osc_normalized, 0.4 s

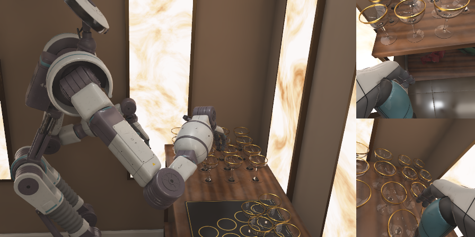R 659 -115 879, 1 0 -100, 84 54 1, 119, tips 21 -12 152, 30 128 154, 6 128 155. L 365 209 747, -42 -26 -87, -89 -8 46, 119, tips 21 14 152, 30 -130 154, 6 -130 154. Base. Camera -86 -1654 1732, 32 87 -38, 94 -33 4

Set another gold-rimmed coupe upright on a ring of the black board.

[-0.007, 0.035, -0.084, 0.000, 0.000, 0.000, -0.99, 0.000, 0.000, 0.000, 0.000, 0.000, 0.000, 0.000, 0.000, 0.000, 0.000, 0.000, 0.000, 0.000, 0.000, 0.000, -1.00, 0.000, 0.000, 0.000, 0.000, 0.000, 0.000, 0.000, 0.000, 0.000, 0.000, 0.000, 0.000]
